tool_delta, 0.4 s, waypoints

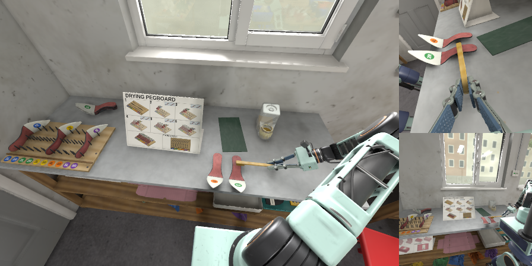R 359 715 412, -81 58 9, 12 2 99, 13. Base. Head 6 49. Camera 756, 0 75 66, 100 0 0

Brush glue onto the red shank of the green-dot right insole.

R504500506500500500496 B500500500 E499500
